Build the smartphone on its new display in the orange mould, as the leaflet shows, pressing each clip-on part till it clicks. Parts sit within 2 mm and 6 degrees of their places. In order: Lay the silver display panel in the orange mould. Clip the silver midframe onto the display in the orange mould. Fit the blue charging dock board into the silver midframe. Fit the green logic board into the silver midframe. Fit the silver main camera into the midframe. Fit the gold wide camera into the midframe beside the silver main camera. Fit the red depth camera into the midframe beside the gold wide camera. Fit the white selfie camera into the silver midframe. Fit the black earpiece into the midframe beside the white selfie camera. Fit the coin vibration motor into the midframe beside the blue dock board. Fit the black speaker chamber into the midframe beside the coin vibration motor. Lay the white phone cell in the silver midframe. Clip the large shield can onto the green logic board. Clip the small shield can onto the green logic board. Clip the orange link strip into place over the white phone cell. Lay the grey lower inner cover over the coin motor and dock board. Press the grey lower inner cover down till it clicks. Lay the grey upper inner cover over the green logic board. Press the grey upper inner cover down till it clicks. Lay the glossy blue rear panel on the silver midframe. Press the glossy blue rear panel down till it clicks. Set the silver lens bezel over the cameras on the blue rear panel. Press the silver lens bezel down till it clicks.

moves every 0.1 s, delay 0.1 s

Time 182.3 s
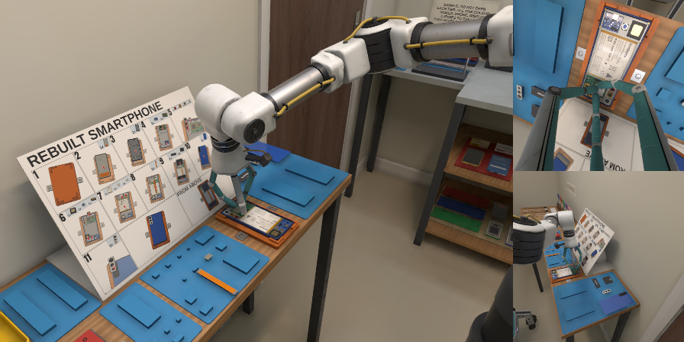C532 R491645439510597520430521432009t500493696i511498697m486502698e565554461

hold
hold
hold
Rt500496501i494503499m507500498
Rt500489503i502507501m500504500
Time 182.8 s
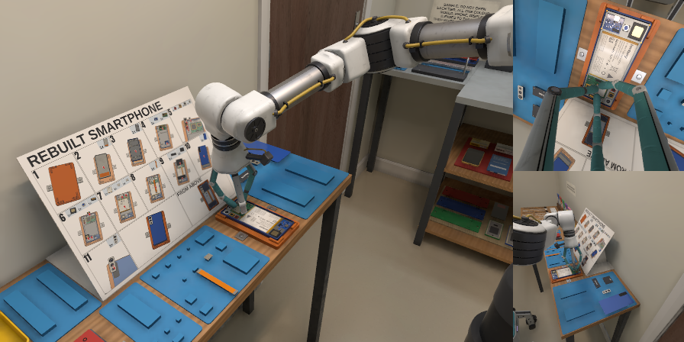C532 R491644439510597520430521432009t500494696i511500698m486504699e566554462

Rt500485503i508510502m495507501
Ri509511502m494507501
Ri510511502m494506501
Ri509510502m495504501
Ri509510502m495504501
